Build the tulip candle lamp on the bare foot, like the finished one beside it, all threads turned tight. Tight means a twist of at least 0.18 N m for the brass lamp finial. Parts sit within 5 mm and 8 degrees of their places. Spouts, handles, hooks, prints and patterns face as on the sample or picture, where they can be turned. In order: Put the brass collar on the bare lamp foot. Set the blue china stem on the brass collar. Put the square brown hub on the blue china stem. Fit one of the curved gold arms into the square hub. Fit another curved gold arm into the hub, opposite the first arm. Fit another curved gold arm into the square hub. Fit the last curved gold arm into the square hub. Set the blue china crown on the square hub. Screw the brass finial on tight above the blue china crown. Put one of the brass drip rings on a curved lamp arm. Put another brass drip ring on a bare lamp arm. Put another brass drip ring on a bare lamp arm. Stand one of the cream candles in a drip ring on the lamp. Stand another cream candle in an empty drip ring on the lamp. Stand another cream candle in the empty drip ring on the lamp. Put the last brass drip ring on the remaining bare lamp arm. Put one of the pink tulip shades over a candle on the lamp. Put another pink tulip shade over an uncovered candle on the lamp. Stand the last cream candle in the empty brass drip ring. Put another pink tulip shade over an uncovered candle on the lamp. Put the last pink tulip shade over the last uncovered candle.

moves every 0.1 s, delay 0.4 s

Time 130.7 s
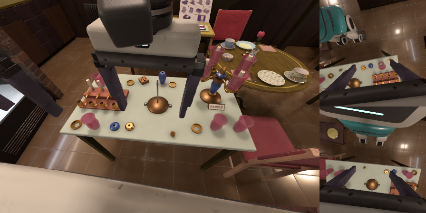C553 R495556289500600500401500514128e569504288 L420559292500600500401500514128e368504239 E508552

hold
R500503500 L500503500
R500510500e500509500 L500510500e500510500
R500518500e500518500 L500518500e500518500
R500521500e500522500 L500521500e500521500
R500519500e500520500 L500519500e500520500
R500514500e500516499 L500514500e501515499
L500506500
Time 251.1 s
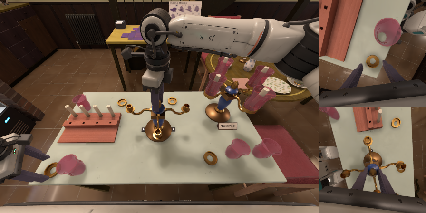C551 R498589325500600500520500598040e569524302 L386628276500600500550500414075e364535209 E500550

R500500500500445500500
R500500500500445500500
R500500500500446500500
R500500500500446500500
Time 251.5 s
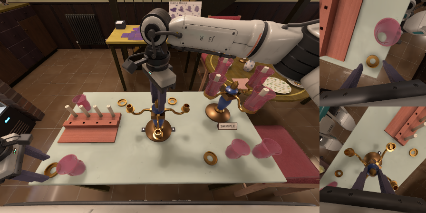C551 R498589325500600500442500581040e569525302 L386628276500600500550500414075e364535209 E500550

R500500500500445500476
R500500500500445500500
R500500500500449500500
R500500500501468499500
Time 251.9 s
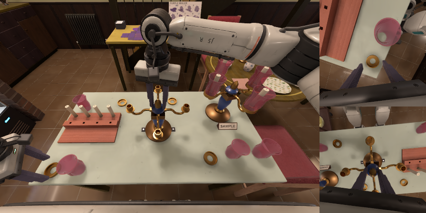C551 R498589325500600500401500513040e569527302 L386628276500600500550500414075e364535209 E500550

R500500500501493499500
R500500500500521500500
R500500500500543500500
R500500500500553500500
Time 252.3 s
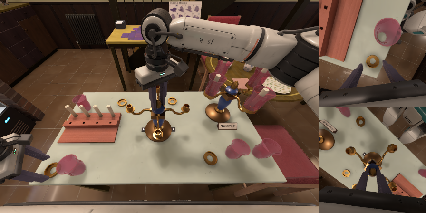C551 R498589325500600500417499444028e569528302 L386628276500600500550500414075e364535209 E500550

R500500500500555500500
R500500500500555500500
R500500500500554500500e501494499
R500500500500554500500
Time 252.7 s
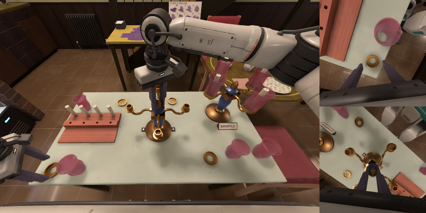C551 R498589325500600500410500457026e569528302 L386628276500600500550500414075e364535209 E500550

R500500500500555500500
R500501500500555500500
R500501500500555500500
R500501500500554500500
